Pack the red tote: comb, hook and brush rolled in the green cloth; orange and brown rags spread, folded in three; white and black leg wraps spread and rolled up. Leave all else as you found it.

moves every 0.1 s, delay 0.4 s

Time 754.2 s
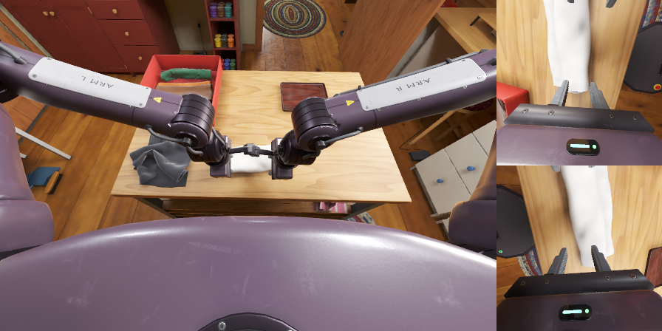C563 R517634322486594531502468595046e591534307 L482634322514594531499531405040e407536311 E500563

R501516510 L500516503e503503502
R501514508 L500515503
R500512506 L500513503
R500511503 L500511503
R500510503 L500510503
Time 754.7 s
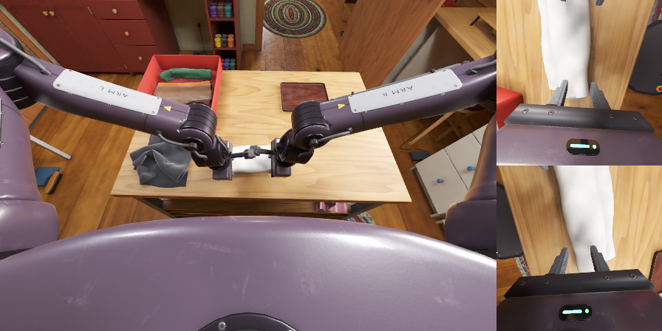C563 R518642327487594531501469595043e591539308 L483642323514594531499531405043e409540313 E500563

R500510503 L500510503
R500511503e498500501 L500511503
R500508503 L500508502
R500505502500500500496 L499505502499500500496
R500504501 L499504501
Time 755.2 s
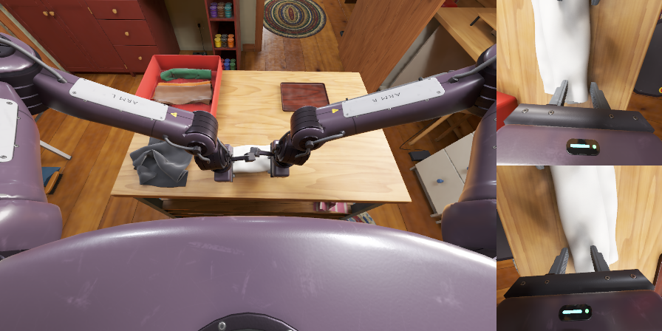C563 R518647328486594531502469595043e590543309 L483647325514594531499531405043e410544313 E500563

R500504500 L500504500
L500504500
R500505498499500500496 L500504499
R500505497 L499505497499500500496
R500505497498500500496
